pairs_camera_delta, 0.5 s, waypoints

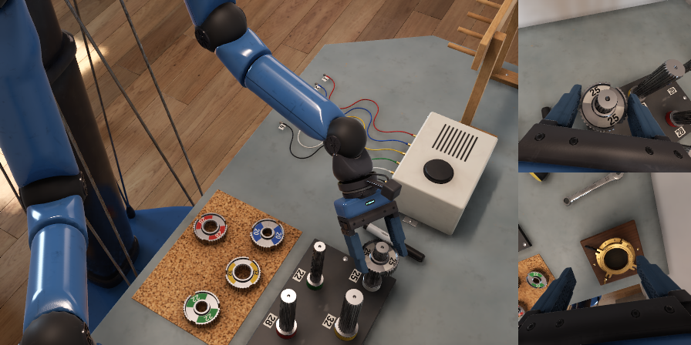R -221 339 880, 5 64 77, -67 60 -45, 94. L 217 151 1103, 31 94 15, -91 34 -25, 70. Base. Camera 1093, -1 -60 -80

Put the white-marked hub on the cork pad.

R: position x=+0 y=-1 z=+0 rotation rx=-0.1 ry=+0.0 rz=+0.0 | L: position x=-1 y=-40 z=-52 rotation rx=-0.1 ry=+0.1 rz=+0.0 grip=-10 | base forward=+0 left=+0 turn_left=+0.0
